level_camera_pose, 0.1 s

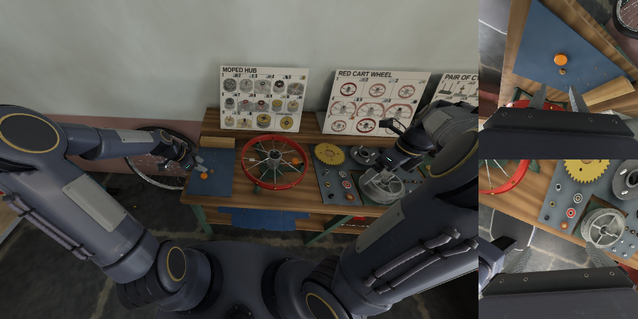R 457 463 303, 0 100 0, 90 0 43, 110. L -161 587 429, 47 85 22, -42 0 91, 44. Base. Head 5 52. Camera 679, 0 79 62, 100 0 0
R614616326500600500590500543110 L460647357547585522458500591044 B500500500 E500500

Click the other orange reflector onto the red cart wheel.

L458655357547586522458500591045
